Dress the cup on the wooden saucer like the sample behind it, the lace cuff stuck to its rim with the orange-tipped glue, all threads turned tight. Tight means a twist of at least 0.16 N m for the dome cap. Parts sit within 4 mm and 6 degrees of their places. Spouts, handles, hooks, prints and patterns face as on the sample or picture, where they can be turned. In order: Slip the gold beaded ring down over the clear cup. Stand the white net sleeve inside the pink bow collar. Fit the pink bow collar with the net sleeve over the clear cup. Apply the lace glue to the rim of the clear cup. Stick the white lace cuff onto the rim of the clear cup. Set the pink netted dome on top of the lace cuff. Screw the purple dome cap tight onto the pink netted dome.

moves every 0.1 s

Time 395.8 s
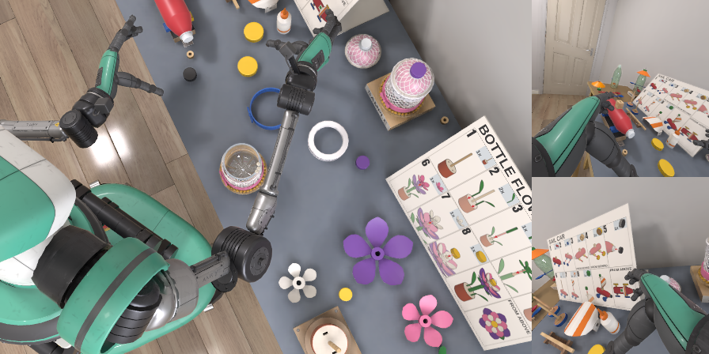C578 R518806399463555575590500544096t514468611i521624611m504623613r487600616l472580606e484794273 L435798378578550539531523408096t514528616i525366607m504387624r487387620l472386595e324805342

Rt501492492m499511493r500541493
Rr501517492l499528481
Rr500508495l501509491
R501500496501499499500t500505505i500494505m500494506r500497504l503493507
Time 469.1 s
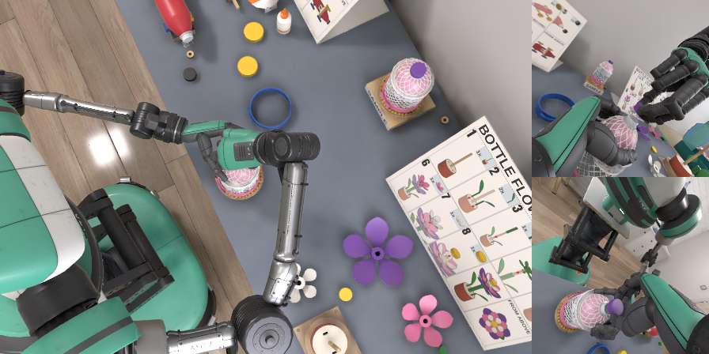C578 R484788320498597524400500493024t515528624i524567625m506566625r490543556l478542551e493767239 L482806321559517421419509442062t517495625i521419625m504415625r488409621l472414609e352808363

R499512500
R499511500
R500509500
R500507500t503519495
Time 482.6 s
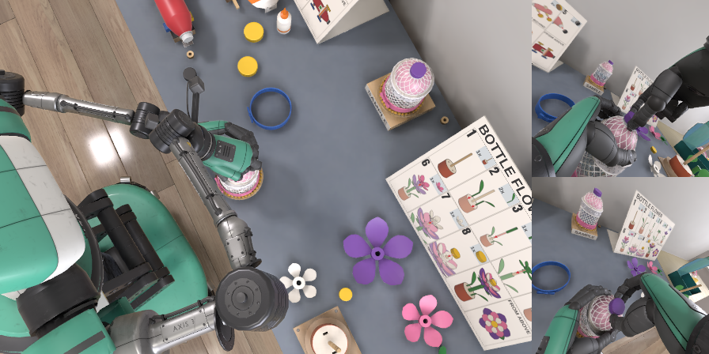C578 R483794321500600500597500476028t516526624i524570626m506569626r490543556l478542551e491729251 L482806321559517421419509442062t516495625i521420625m505415626r487409622l472415609e352808363

Rt500492500i499507499m500507499r500498502l500499501 Ll501501500
Ri499505499m500508499r500498506l501498505
Ri500503500m500504500l500499504
Rl500499503
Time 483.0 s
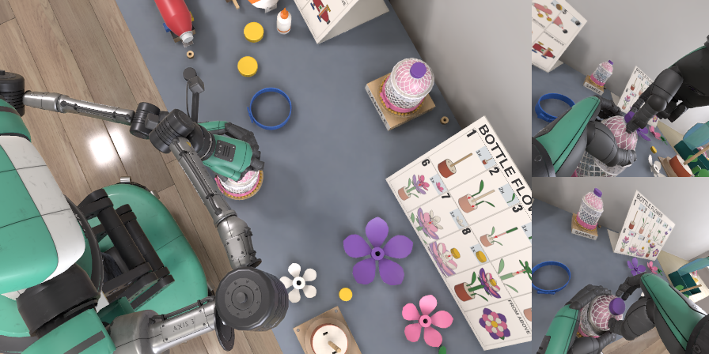C578 R483794321500600500597500476042t516519624i524576625m506577625r490540561l478540555e491729251 L482806321559517421419509442062t516495625i521420625m505415626r487409622l473414609e352808363

R501500500500491500500t499499500i500499500r500500502l500500502
R501500499500471501500m500499500r500500502e506495475
R501501498500454501500r500500502l501500502
R501500497501447500500r500500502e509499449
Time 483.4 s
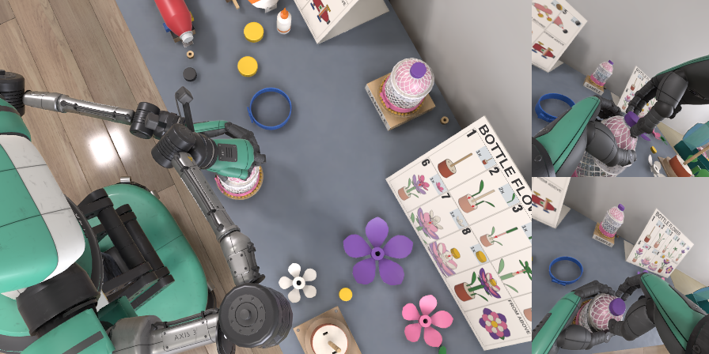C578 R483794321499600499599501512042t515518624i524575625m506576625r490540563l478540557e493728243 L482806321559517421419509442062t516495625i521420625m505415626r487409622l473414609e352809363

R500500498502446500500r500500502l500500502
R500500499501446501500r500500502l500500502e504507447
R500500499501447501500
R501499499502448501500e498509461
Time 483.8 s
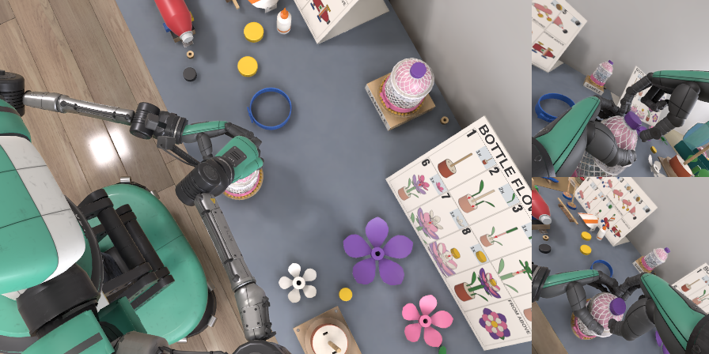C578 R483795320500600499563501578042t515518624i524575625m506576625r490540566l478539559e494730222 L482806321559517421419509442062t516495625i521420625m505415626r487409622l473414609e352809363

R502499499502450500500e497504472
R502499500502454500500
R502499501502458501500
R501499501501459501500
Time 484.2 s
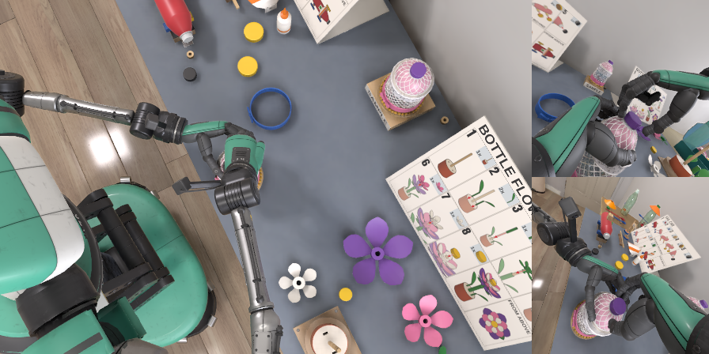C578 R484795320500600499501501600042t515518624i524575625m506576625r490540566l479539559e494733214 L482806321559517421419509441062t516495625i521420625m505415626r487409622l473414609e352808363

R501499501501458501500e506530507
R501500501501456501500 Lt501479499l499502500
R501501501501452501500
R500499502502448500500
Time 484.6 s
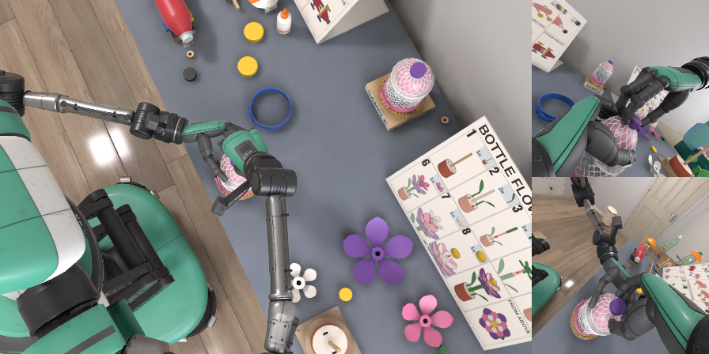C578 R484795320500600499441500581042t515518624i524575625m506576625r490540566l479539559e496744220 L482806321559517421419509441062t516495625i521420625m505415626r487409622l472415609e352809363

R499500501501447500500e502511543 Lt500479499i499507500l500503501
R500500501501447500500
R500500501501446500500e495502551
R500500501501452500500
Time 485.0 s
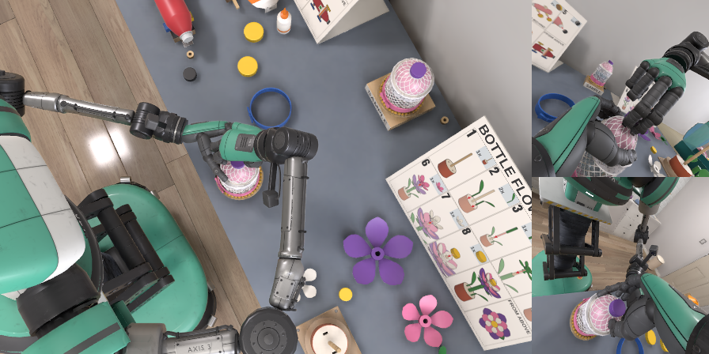C578 R484795320499600501402499517042t515518624i524575625m506576625r490540566l479539559e496748239 L482806321559517421419509441062t516495625i521420626m505415626r487409622l472415609e352808363

R500500501500472499500 Lt499479498l501502500
hold
R500500499499499499500
hold
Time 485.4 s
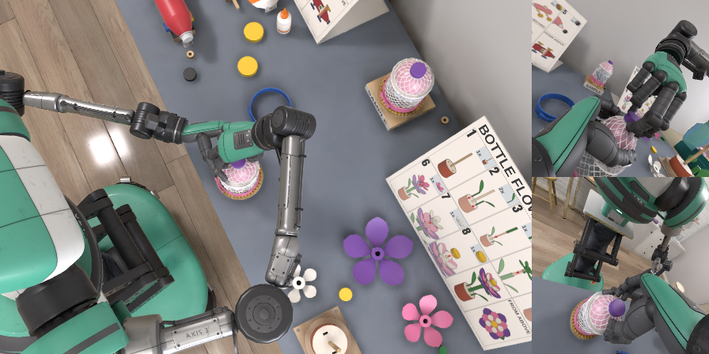C578 R484795320499600500400499493042t515518624i524575625m506576625r490540566l479539559e495748246 L482806321559517421419509442062t516495624i521420626m504415626r487409622l472414609e352808363

hold
Rt500504500i500497500m500496500
Rt500509500i500491500m500491500
Rt500512500i500489500m500488500
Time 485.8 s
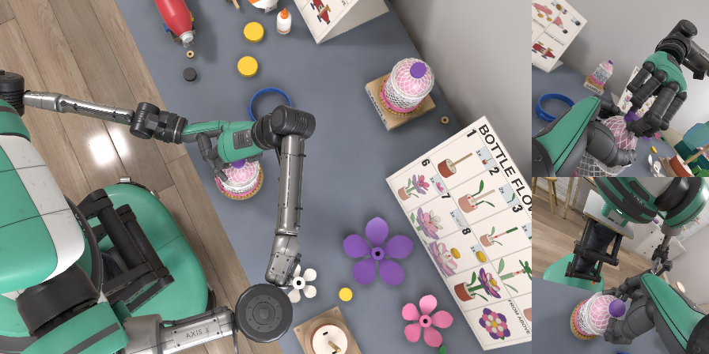C578 R484795320500600500400500493034t515522624i524571625m506571625r490540566l479539559e495748246 L482806321559517421419509442062t516495624i521420626m504415626r487409622l472414609e352808363

Rt501505499i500498500m500497499
Rt502517495i499494498m500494497r500500498l500500498
Rt504532487i498487495m499487493r500500497
Rt504538483i498482494m499483492l501500497
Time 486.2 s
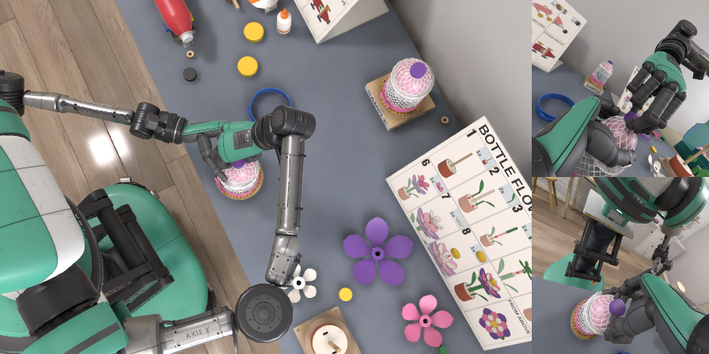C578 R484795321500600500400500493024t515528624i524567625m506567624r490540564l478540558e495748246 L482806321559517421419509442062t516495624i521420626m505415626r487409622l472415609e352808363

R500499500t504536484r500500497 Lt498479499m500507499l501503501
R500499500500505500500t504537483i497481493m500481492r500500497l501501498
R500499500500523500500l500500498
R500499499500540500500r500500497l500500498e507497461 Ll500501500
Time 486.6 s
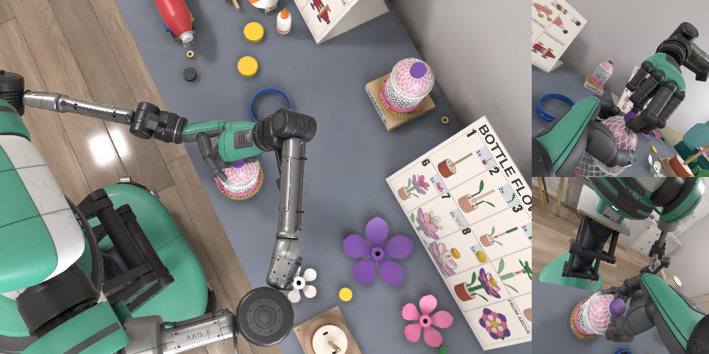C578 R484795321500600500400500506023t515529624i524566625m507567624r490540561l479540555e496748243 L482806322559517421419509441062t516495624i521420626m505415626r487409622l473415609e352808363

R501499498500548500500
R500499498500549500500r500501497l500501498
R500499499500549500500e499491456
R500500500499549500500
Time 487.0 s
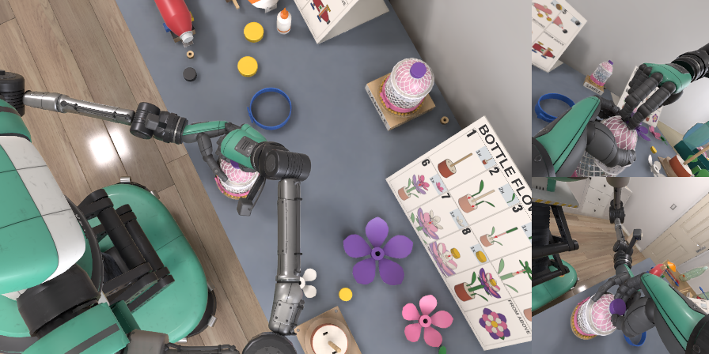C578 R484795320500600500427500569023t514529623i524566624m507567624r491541558l479541553e497746224 L482806321559517421419509442062t515495624i521420626m505415626r487409622l472414609e352808363

R500499499499549500500i497481494m498480492r499501498l500501498
R500500499500548500500
R500500499500546500500e495479484
R499499499499544500500 Ll501503501
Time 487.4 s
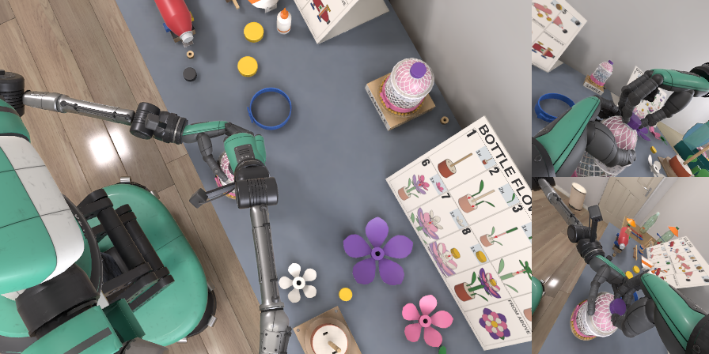C578 R484795320500600500487500599023t514529623i524566625m506567625r490542556l478542551e494739214 L482806321559517421419509442062t515495624i521420626m504415626r487409622l472414609e352808363

R499500500499544500500e500495501
R499500500499546500500
R500500500499548500500t507536483m499480491r500501500 Ll500501500
R500499501499549499500
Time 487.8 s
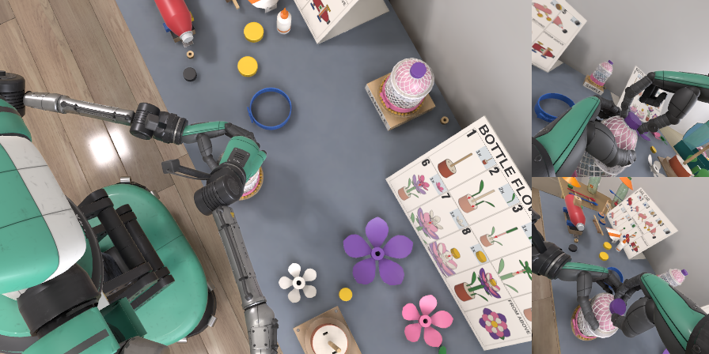C578 R484795320499600500550500587022t514529623i524566625m506567625r490542556l478542551e495737217 L482806321559517421419509442062t515495624i521420626m505415626r487409622l472414609e352809363

R499500501499550499500e502490541
R499500501499549500500
R499499501499540500500
R499499500499528500500t510536483i497481493
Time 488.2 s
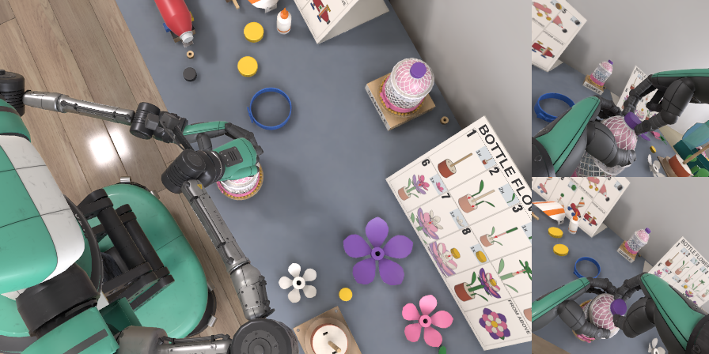C578 R483795321500600501592500538021t509530623i524565625m507568625r490543556l478542551e495734234 L482806321559517421419509442062t515495624i521420626m505415626r487409622l472414609e352808363

R500499499499516500500
R500499499499507500500t516535485i496484494
hold
Rt518533485i496486494
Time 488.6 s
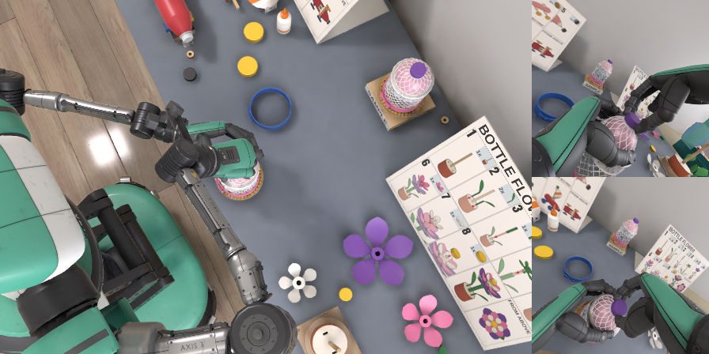C578 R483795321501600501597499525021t507530623i524564624m507568625r490543556l478542551e495734238 L482806321558517421419509442062t515495624i521420626m505415626r487409622l472414609e352808363

Rt516529489i497488496m498483493 Lt500482499i500506499m500506499r501503500l501502500
Rt507513497i499495498m499492497 Lt500492500i500502500m500502500r500501500l500501500
Rt499500500i501500500m501500500 Lt500501500i500499500m500499500r500499500l500499500
Rt500499500i500501500m501501500 Lm500499500l500500501
Rt501499500i500502500m500501500 Lt500501500i499498500m500498500r500498500l500498500
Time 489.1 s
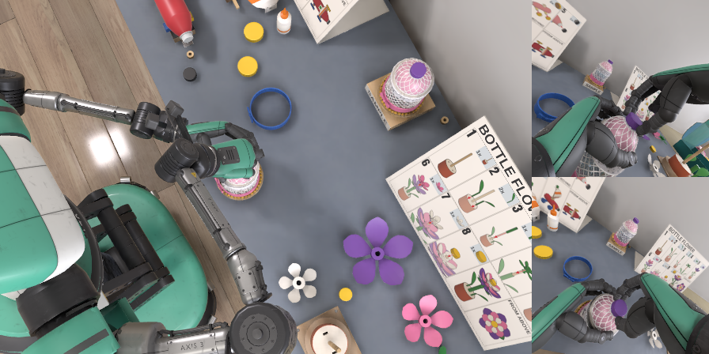C578 R483795321501600501597499525025t505527623i525565625m508570625r490543556l478542551e495734238 L482806321559517421419509442067t516498624i521419626m505414626r487408622l472413609e352808363

Rt502498500i499503500m499502500 Lt499501500i499497500m500497500r500497500l500497500
Rt502496500i500505500m500504500 Lt499503500i500495500m499495500r500495500
Rt505489501i499512501m500509500r500498503l500499501 Lt499508500i500485499m499489499r500491500l500492497
Rt506487501i499515501m500511500r500498506l501498505 Lt499512499i500482499m499484499r500490499l500490496
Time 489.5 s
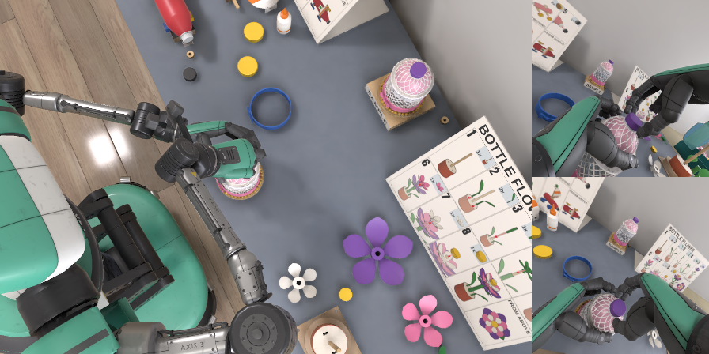C578 R483795321500600500597500525036t508522623i525572625m507575625r490542557l478541551e495734238 L482806321559517421419509442078t515503624i521411626m505408626r487402622l472408608e352808363

Rt506491501i499509500m499506500l500499504 Lt500514496i500482497m499484498r500484496l500488494
Ri500502500m499501500l500499503 Lt500511495i500487496m500488497r500486495l500488494
Rt502499500r500500502l501498503 Lt500505497m500494498r500492497
Rt502500500r500500502 Lt500501500r501500500
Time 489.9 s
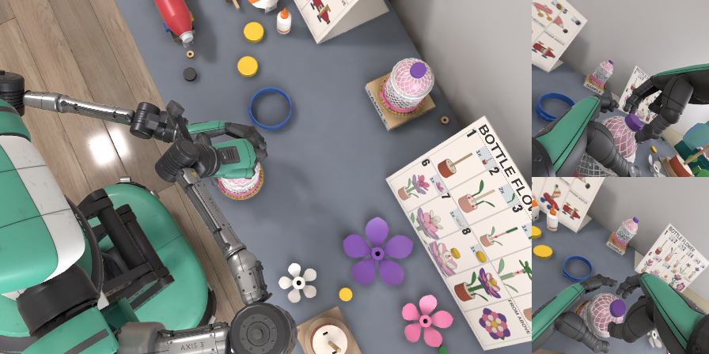C578 R483795321500600500597500525052t514514624i524580625m506581625r490540563l479538557e495734238 L482806321559517421419509441096t515517620i521390622m504390623r487385617l473395602e352808363

R500495500r500500502l501499502 Lt502500501m500499500r501503502
R500489500r500500502 Lt500499500r500503502l499497498
R503482499500499500500r500500502l500501501e498490496
R506478497500497500500r500500502e498489491 Lt499500500
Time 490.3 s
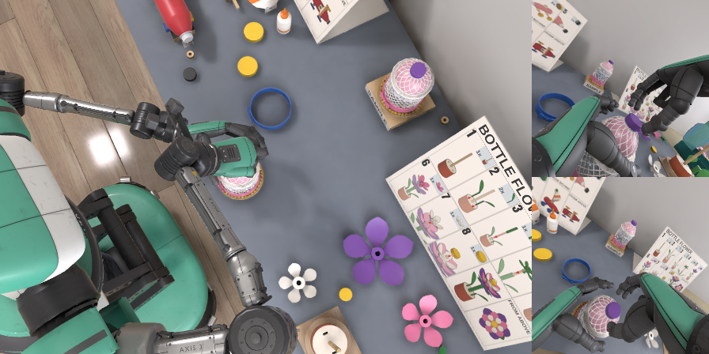C578 R484789320500600500597500526051t515514624i524580625m506581625r490540565l479538558e495732237 L482806321559517421419509441096t515516621i521390622m504390623r487389619l472394601e352808363

R512478494500494500500l500501501e500491480
R518482490500489500500
R524486487500485500500l500500501
R527489485500482500500
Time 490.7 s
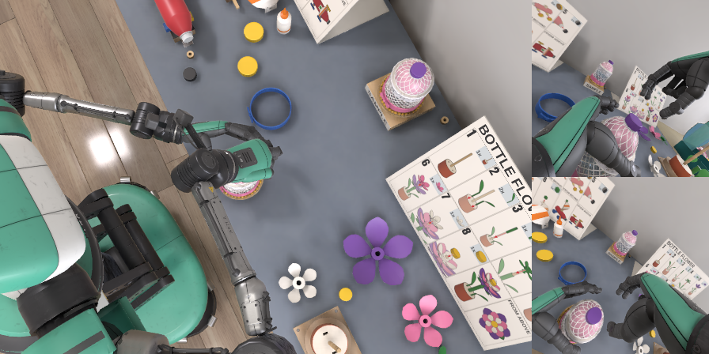C578 R492782316500600500591500542051t515514624i524580625m506581625r490540566l479539559e495730226 L482806321559517421419509441096t515516621i521390622m504390623r487389619l472394601e352809363

R529491485501481500500
R530492485501481500500
R530492485500481500500
R528492485500481500500e493506469
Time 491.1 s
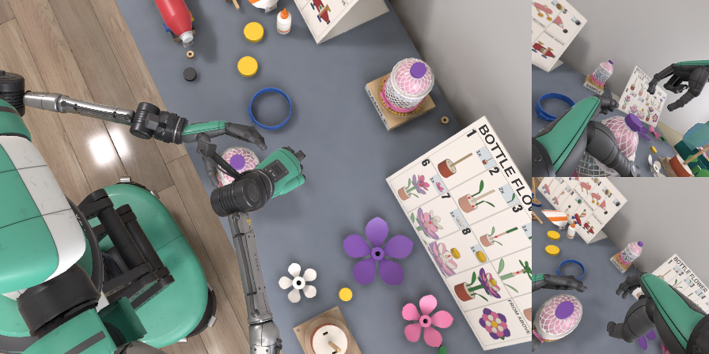C578 R504779309500600500576500565051t515514624i524580625m506581625r490540566l479539560e493734210 L482806321559517421419509442096t515516621i521390622m504390623r487389619l472394601e352809363

R524493487501484500500e493504477
R518494490501488500500e494502483
R510496494500493500500e497501491
R503499498
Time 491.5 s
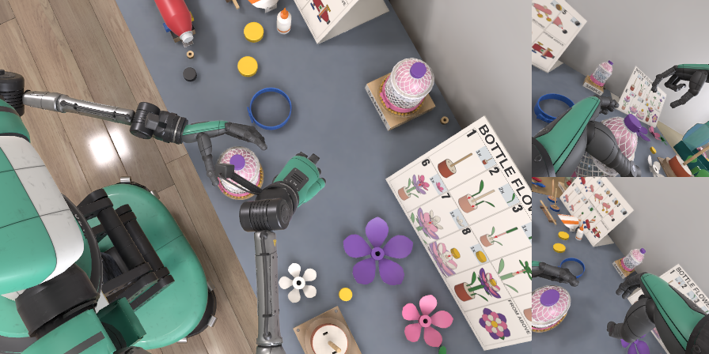C578 R510777306500600501565500576051t515514624i524580625m506581625r490540566l479539560e490735202 L482805321559517421419509442096t515516621i521390622m504390623r487389619l472394601e352808363

hold
hold
L497499503
L494499506
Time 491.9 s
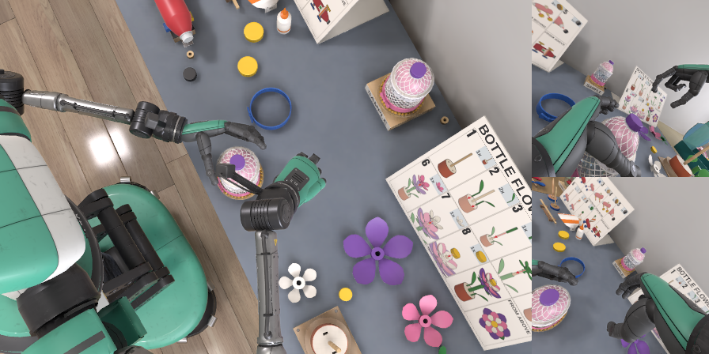C578 R511777306500600500565500576051t515514624i524580625m506581625r490540566l479539560e490735202 L482806322559517421419509441096t515516621i521390622m504390623r487389619l472394601e352808363

L491499511
L489499515
L486497519
L483494521
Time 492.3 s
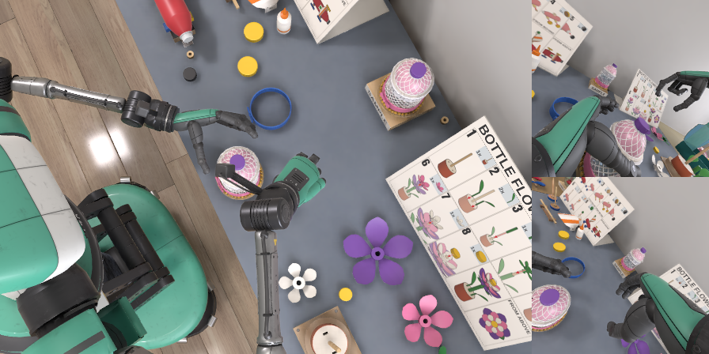C578 R510777306500600500565500576051t515514624i524580625m506581625r490540566l479539560e490735202 L477805329559517421420509441096t515516621i521390622m504390623r487389619l472394601e347802369

L481491523
L481491523
L484491520
L489493515
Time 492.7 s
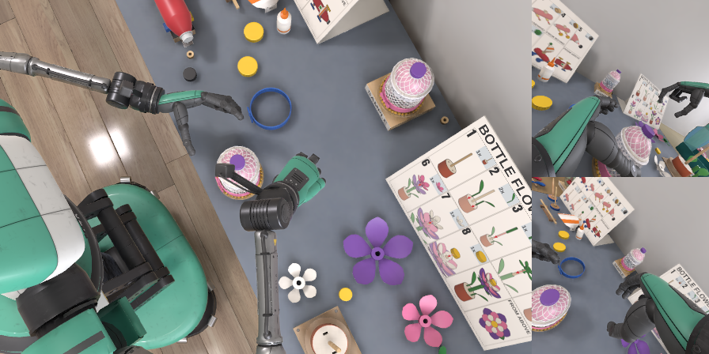C578 R510777306500600500565500576051t515514624i524580625m506581625r490540566l479539560e490735202 L469801338559517421420509441096t515516621i521390622m504390623r487389619l472394601e340790378

L494496508
hold
hold
hold
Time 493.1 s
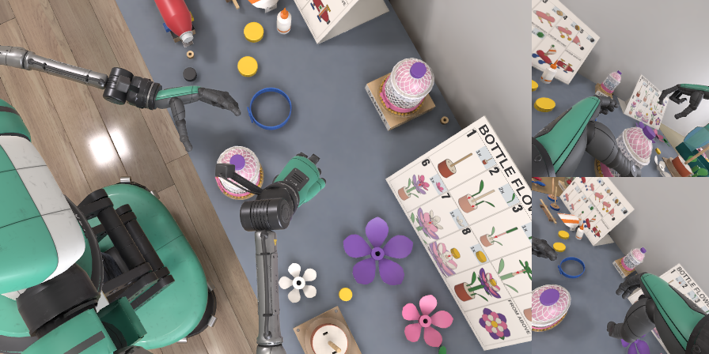C578 R510777306500600500565500576051t515514624i524580625m506581625r490540566l479539560e490735202 L469801339559517421419509441096t515516621i521390622m504390623r487389619l472394601e339786380

R500499500
L500500500
hold
hold
